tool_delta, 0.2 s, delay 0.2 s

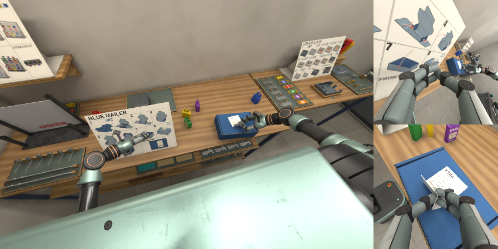R 346 670 403, -58 76 29, 36 -7 93, 0, tips 0 -6 144, 12 7 146, -12 9 145. L -209 578 282, 61 41 67, 68 -71 -18, 0, tips 0 5 145, 12 -3 146, -12 -3 146. Base. Camera 770, 0 86 51, 100 0 0

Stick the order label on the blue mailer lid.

R500499503511471487511t500490502i500506500m500505501 L500500501t500498499i500501499m500502499 B500500500
